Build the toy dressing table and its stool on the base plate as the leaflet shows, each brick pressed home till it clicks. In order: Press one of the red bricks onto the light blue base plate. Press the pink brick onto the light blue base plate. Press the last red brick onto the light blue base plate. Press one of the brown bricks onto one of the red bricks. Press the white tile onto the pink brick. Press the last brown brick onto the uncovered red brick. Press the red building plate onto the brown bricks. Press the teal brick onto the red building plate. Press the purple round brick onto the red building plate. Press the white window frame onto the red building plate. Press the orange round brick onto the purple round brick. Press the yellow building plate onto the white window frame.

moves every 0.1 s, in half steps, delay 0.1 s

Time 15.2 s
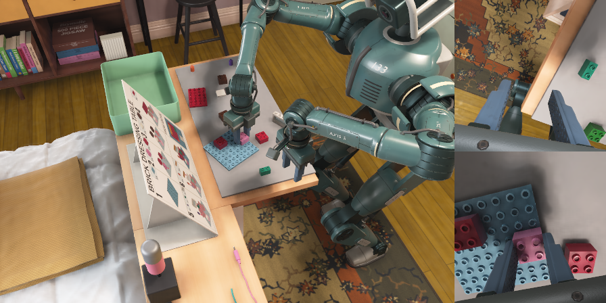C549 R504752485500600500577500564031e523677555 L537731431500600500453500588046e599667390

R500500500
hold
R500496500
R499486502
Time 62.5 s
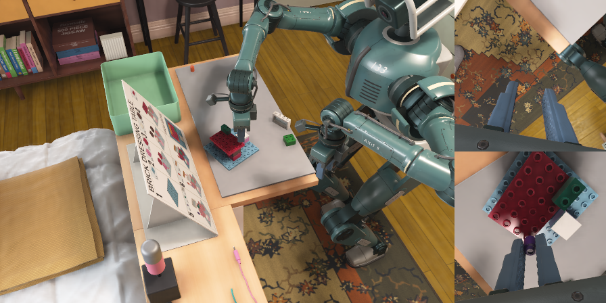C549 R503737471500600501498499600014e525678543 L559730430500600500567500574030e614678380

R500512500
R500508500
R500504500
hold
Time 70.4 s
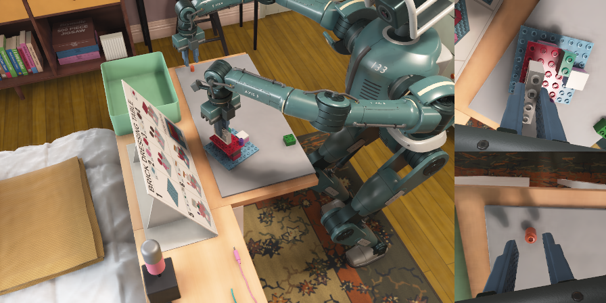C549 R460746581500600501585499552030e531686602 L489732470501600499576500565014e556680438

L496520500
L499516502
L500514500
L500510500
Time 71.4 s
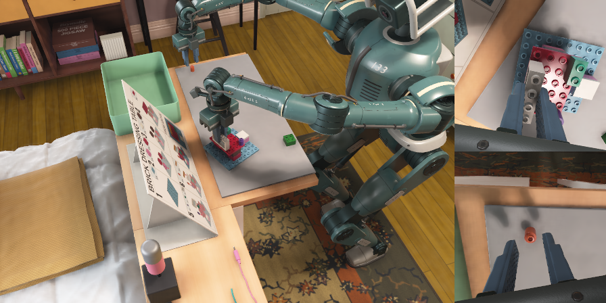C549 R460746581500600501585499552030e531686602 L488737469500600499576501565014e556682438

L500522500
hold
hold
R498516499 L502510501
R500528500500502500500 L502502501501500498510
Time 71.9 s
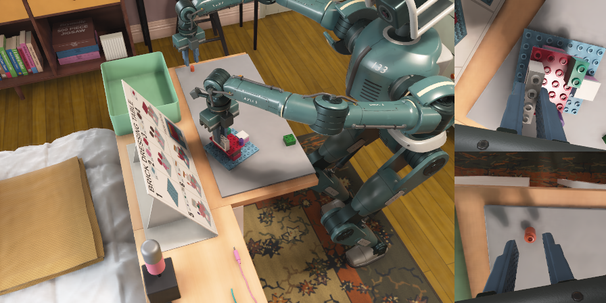C549 R460746581500600501585499552030e531687602 L488737469500600499576501565014e556682438

R500532500 L502500501
R500526500500500500470 L500498500
R500518500
R500508500
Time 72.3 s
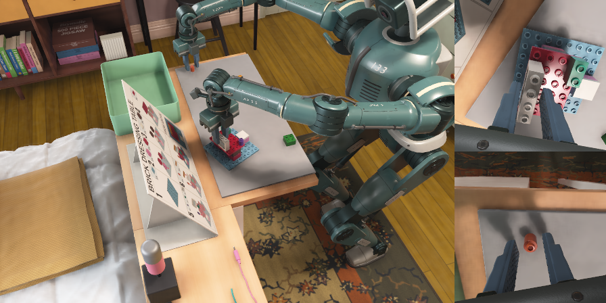C549 R460753581501600501586499551021e531689602 L488737469501600500576500565024e556682438

R500502500
hold
hold
R503494490 L500488500
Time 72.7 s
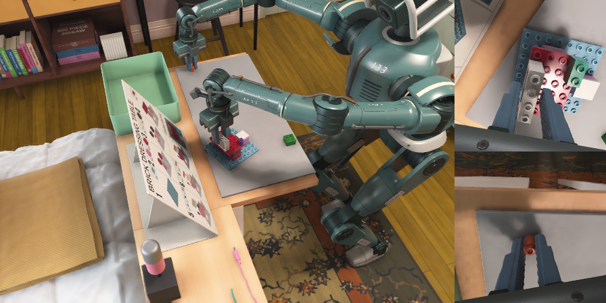C549 R460753581500600501586499552014e531689602 L488737469501600500576500565024e556682438

R510486478e503484499 L501472498
R516478459 L506452494
R523474442 L512436486
R530472425 L525428471e519454469
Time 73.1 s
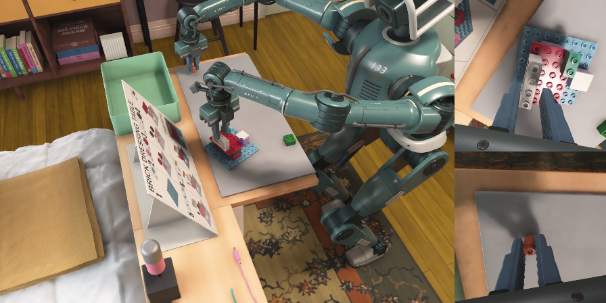C549 R463749572500600501586499552014e531685602 L489728468500600500576500565024e557678437

R537470413 L539428453e533450445
R538472407 L551444437e542460423
R539474405 L559462430e548472412
R539476405 L565478424e555482409
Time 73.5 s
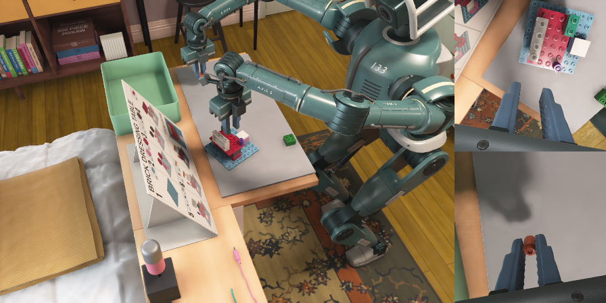C549 R471743553500600501586499552014e530681598 L500715456500600500576500565024e565669422

R538474407 L566492422e560492412
R536476406 L565504419e561500417
R537478404 L564512421e564506421
R539478405 L565518424e566512427
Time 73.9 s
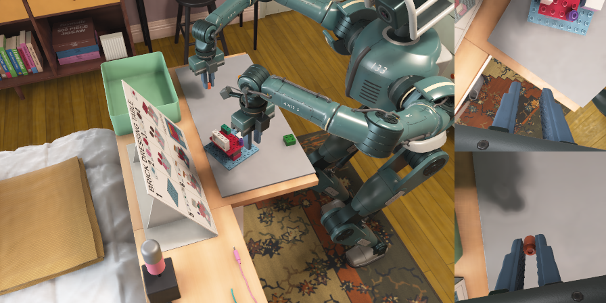C549 R479738532500600501586499551014e527676589 L514715439500600500576500565024e579669403

R538478407 L564524426e566518434
R539480405 L560528428e567522441
R536482406 L551530437e558522452
R536484406 L541528450e547520464
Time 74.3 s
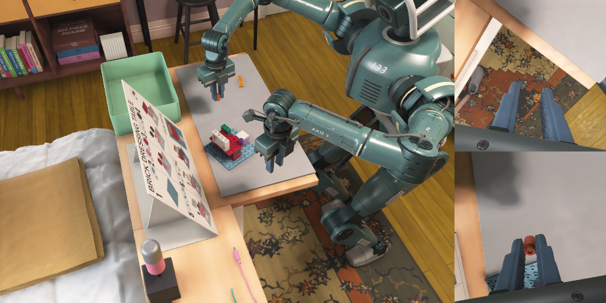C549 R487733511500600501586499552014e525672575 L527721424500600500576500565024e593673390

R536486406 L532524463e537518475
R539486405 L520520477e525512484
R538486407 L509514489
R537492408 L503506495
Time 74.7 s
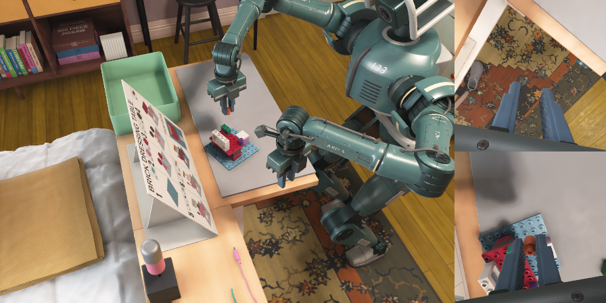C549 R495730491500600501586499552014e525670559 L532725418500600500576500565024e599676386

R535498412 L501502498
R528502424
R521506441
R515512460
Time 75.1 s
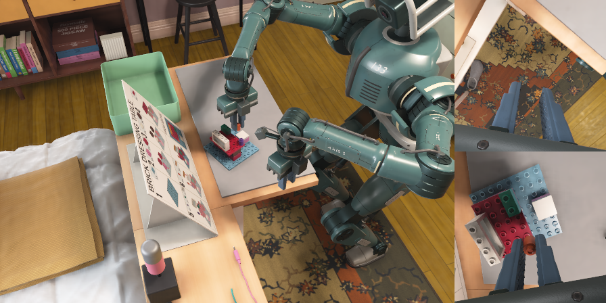C549 R502730474500600501586499552014e527672544 L532726418501600500576500565024e599676386

R509516480
R502516492
R501516498
R500512500
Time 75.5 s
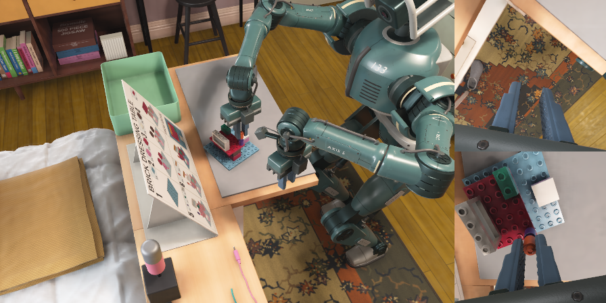C549 R503734471500600501586500552014e527674542 L532726418501600500576500565024e599676386

R500508500
R500506500
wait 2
R500502500
R500500500501500498500
R499502497
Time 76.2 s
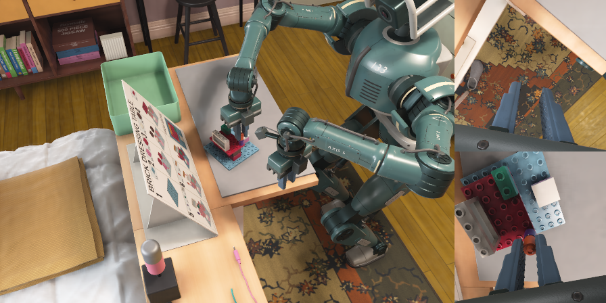C549 R503734471500600501586500552014e527674542 L532726418501600500576500565024e599676386

R501504498
R500504500
hold
hold
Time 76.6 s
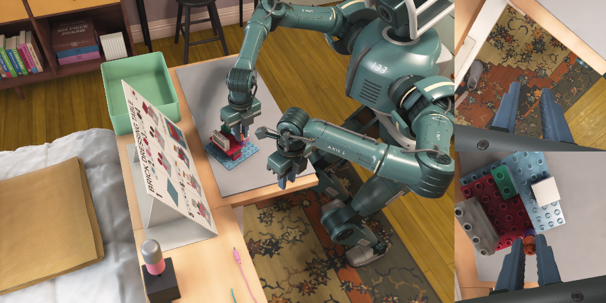C549 R503735471500600501586499551014e527674541 L532726418501600500576500565024e599676386

R500510500
R500514500
R500512500
hold
hold
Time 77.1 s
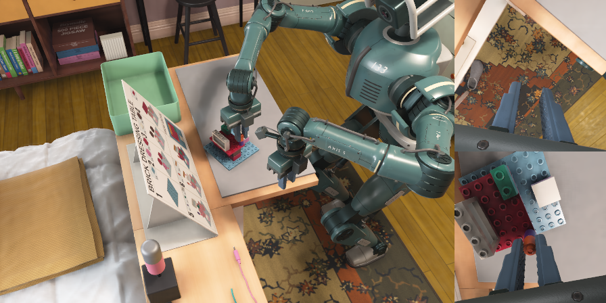C549 R503735471500600501586499551014e527675542 L532726418501600500576500565024e599676386

R500506500
R500502500500500500510
hold
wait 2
R499496502
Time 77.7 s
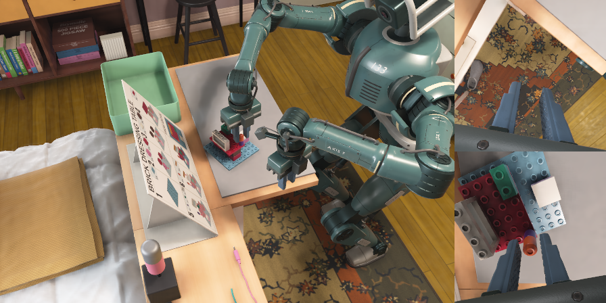C549 R503736471500600501586499552024e527675542 L532726418501600500576500565024e599676386

R499484502
R499470502
R501452507e509472505
R500436516
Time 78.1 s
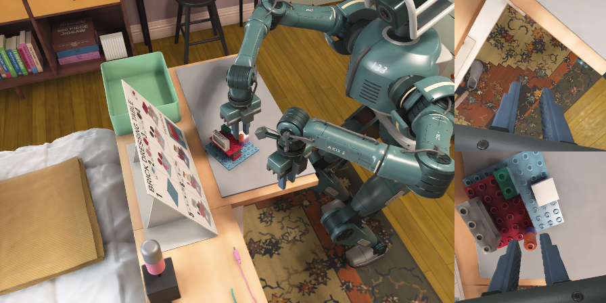C549 R503730472500600501586499551024e528672542 L532726418501600500576500565024e599676386

R501422535500504500500
R501422556500506500503
R500436578500510500500
R503454591501514498500
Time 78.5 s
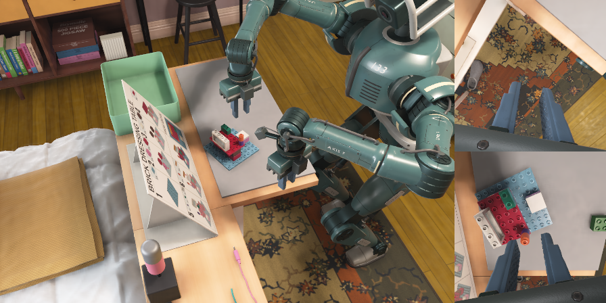C549 R503714483500600500588500548027e529663554 L532726418501600500576500565024e599676386

R502474599501516498500
R504490605502516501500e510486602
R504506605502518501500e514492599
R502514604500518500503e517504598
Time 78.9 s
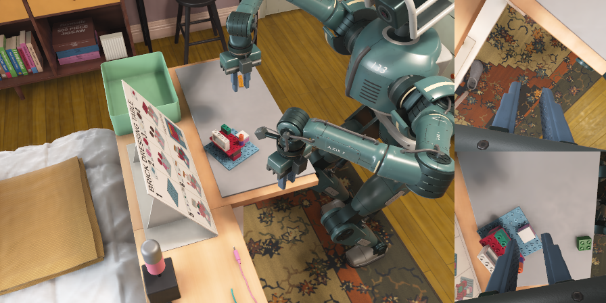C549 R504711505500600501593500536027e531660575 L532726418501600500576500565024e599676386

R502522604501518498500e519514595
R503528602501518498500e522520592
R503534598500516500500
R502542595500516500500
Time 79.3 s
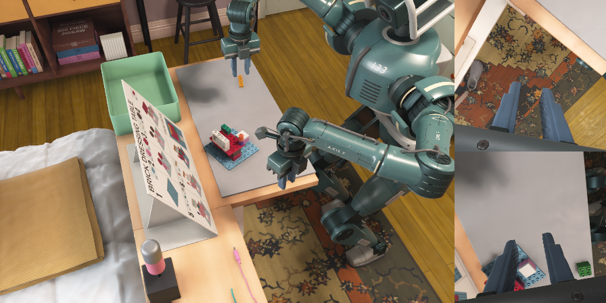C549 R505717527500600500597500524030e536665596 L532726418501600500576500565024e599676386

R502548595501516498500
R503552591503516499500
R502558588502514501500
R501562581500512500500e535540560
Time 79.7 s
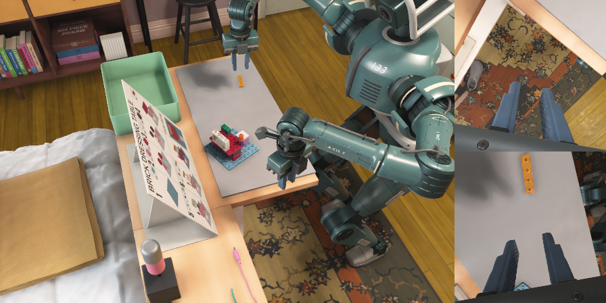C549 R505728547500600501599500512030e542674612 L532726418501600500576500565024e599676386

R503566570500512500500
R501568556500508500500
R501562539500504500500
R501550523
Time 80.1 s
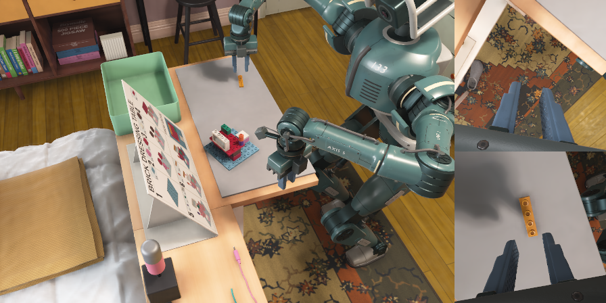C549 R506743560500600500600500506030e548682621 L532726418501600500576500565024e599676386

R500534512
R500522504
R500510500
hold
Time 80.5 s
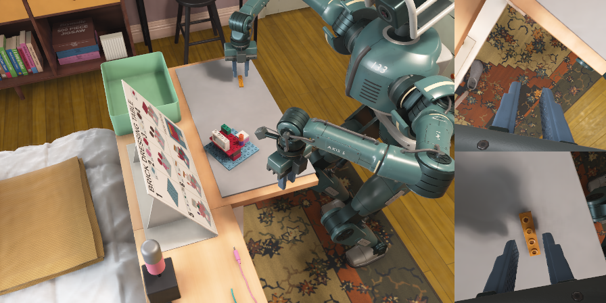C549 R506748562500600500600500506030e549685622 L532726418501600500576500565024e599676386

hold
hold
R498512499
R498524499500502500500
R500528500
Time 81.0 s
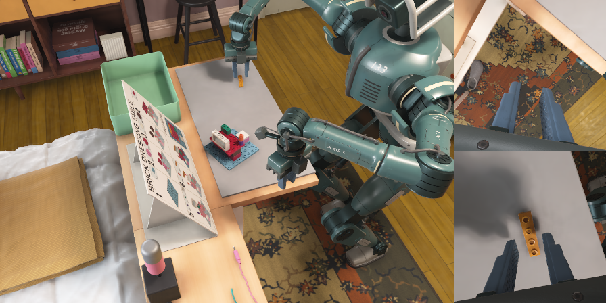C549 R505750562500600500600500506030e548685622 L532726418501600500576500565024e599676386

R500526500
R500518500
R500510500
R500506500
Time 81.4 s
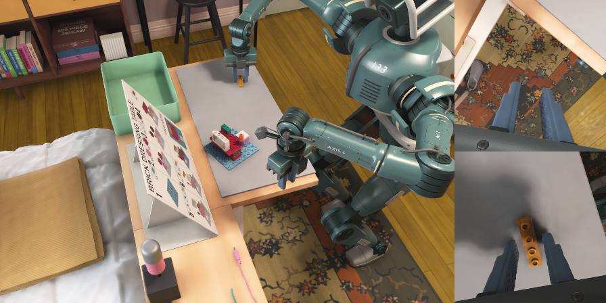C549 R505754561500600500600500505030e548686622 L532726418501600500576500565024e599676386

hold
hold
R500498500500500500470
hold
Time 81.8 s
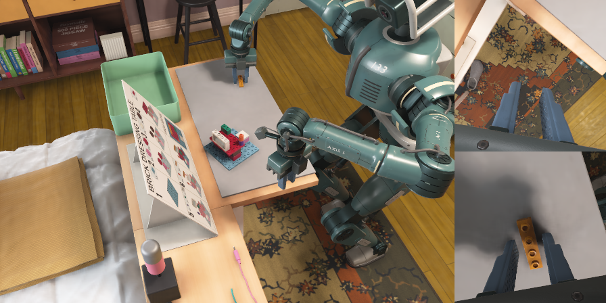C549 R505755561500600500600500505030e548686622 L532726418501600500576500565024e599676386

hold
hold
hold
hold
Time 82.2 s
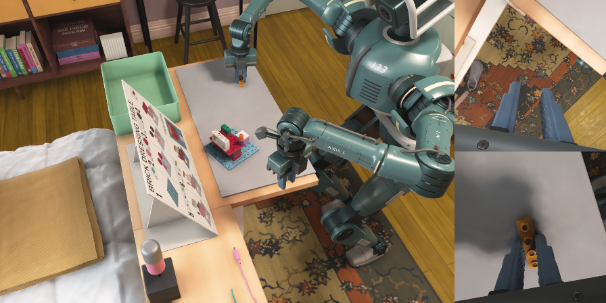C549 R505755561500600500600500505014e548686622 L532726418501600500576500565024e599676386

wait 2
R499494490
R496486477500498500500e484482480
R491480458500494500500
R489474441500490500500
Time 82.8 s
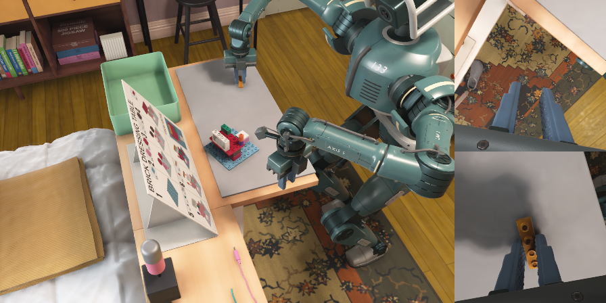C549 R504752557500600501600500507014e545683618 L532726418501600500576500565024e599676386

R485470423500486500500
R483466411500482500500
R481466405500480500500
R483468406500480500500e459472420
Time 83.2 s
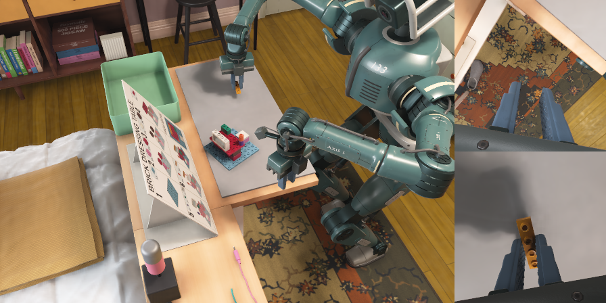C549 R501745538500600501598500519014e535677604 L532726418501600500576500565024e599676386

R481468405500480500500e464474416
R480468404497478501500e469478415
R481470405497478501500
R481472405500478500500
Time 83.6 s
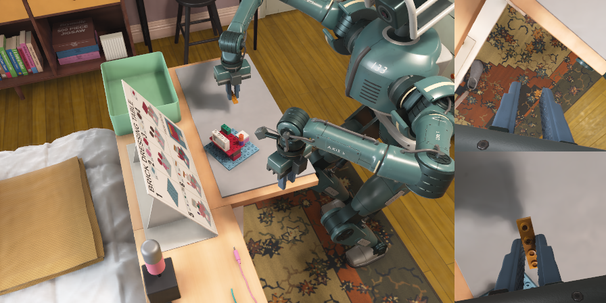C549 R497738518500600500594500535014e528673585 L532726418501600500576500565024e599676386

R481472403500478500500
R480472404499478502500
R481474405499478502500
R481476405499478502500
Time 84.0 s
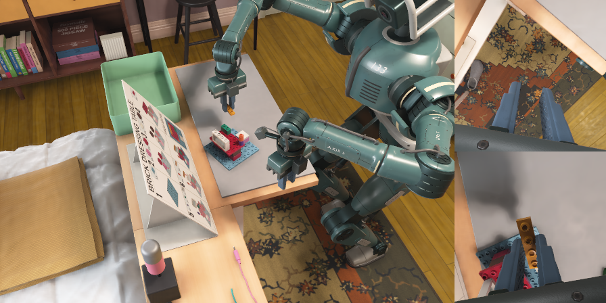C549 R493732497500600501587499550014e524672564 L532726418501600500576500565024e599676386

R480478407500480500500
R482482412500482500500
R483488422499484502500
R486496438499488502500
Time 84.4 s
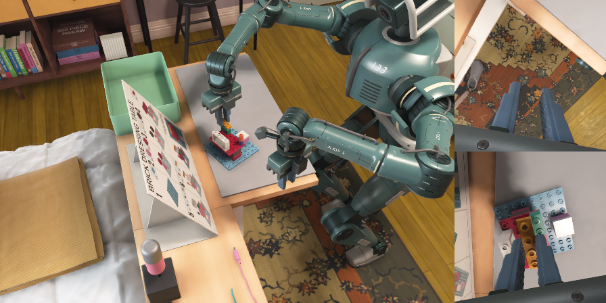C549 R489728478501600501579499562014e526675542 L532726418501600500576500565024e599676386

R491502458
R494508474499498502500
R495512488499498502500
R499514497
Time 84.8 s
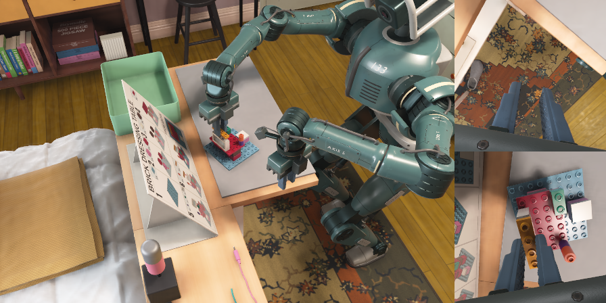C549 R488730471500600501576500564014e528678534 L532726418501600500576500565024e599676386

R500512500
R499508502
R500504500
hold
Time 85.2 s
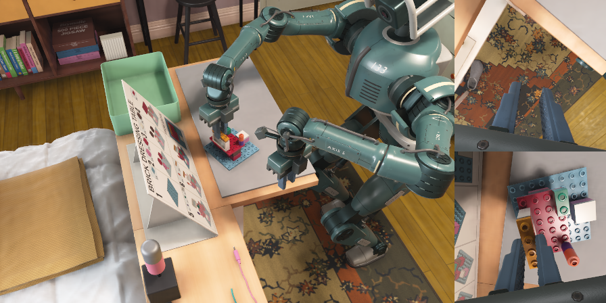C549 R488731471500600500577500564014e528679535 L532726418501600500576500565024e599676386

hold
R500508500
R500514500
R500520500
R500524500501500498500
hold
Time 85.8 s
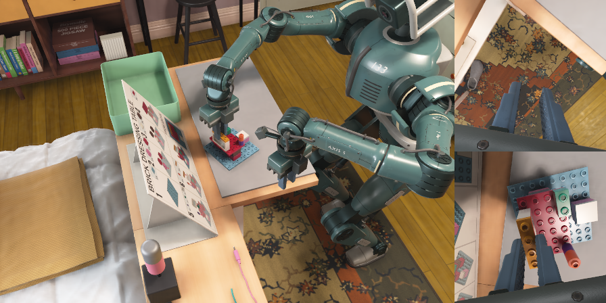C549 R488732471499600500577500564014e528679535 L532725418500600500576500565024e599676386

hold
hold
R500510500
R500502500501500498510
hold
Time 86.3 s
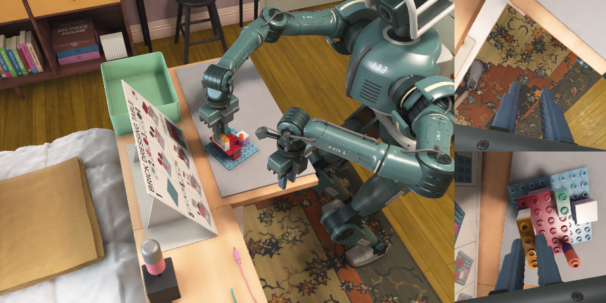C549 R488732471500600500577500564016e528680534 L532726418501600500576500565024e599676386

hold
R500498500
R499496502 L500500500500500500514
R500486504
